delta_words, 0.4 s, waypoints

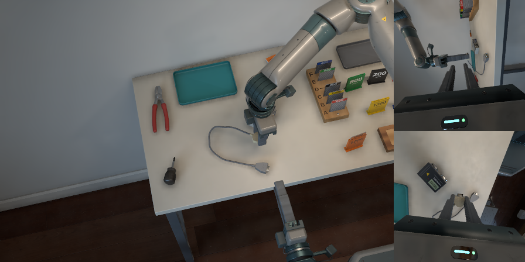R 73 1383 700, 0 100 0, 27 0 -96, 30. L 115 1341 517, -20 0 98, 0 100 0, 27. Camera 1473, -7 88 46, 100 8 0

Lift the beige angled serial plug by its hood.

R right 4 up 17 near 15 ccw 28 close 10 L left 1 away 1
